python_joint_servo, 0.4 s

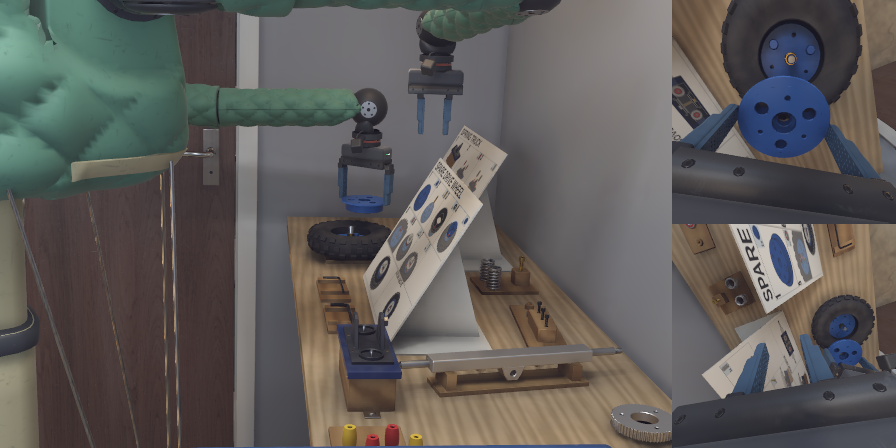R joints 92 15 -101 85 91 -79 17, 827 98 320, 1 0 -100, -79 61 -1, 40. L joints 46 42 -53 89 58 -92 60, 825 324 129, 0 0 -100, -41 91 0, 107. Torso joints 921. Base. Camera -413 -1347 591, 55 80 -25, 83 -56 3
right.servo_j([1.598, 0.269, -1.766, 1.484, 1.593, -1.377, 0.300])
right.gripper.move(0.040)
left.servo_j([0.799, 0.740, -0.930, 1.555, 1.015, -1.608, 1.049])
left.gripper.move(0.107)
torso.move(0.921)
base.move(0.000, 0.000, 0.000)

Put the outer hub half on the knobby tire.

right.servo_j([1.615, 0.431, -1.776, 1.586, 1.593, -1.381, 0.286])
left.servo_j([0.794, 0.735, -0.932, 1.554, 1.011, -1.601, 1.051])
left.gripper.move(0.097)
base.move(0.000, 0.000, -0.001)
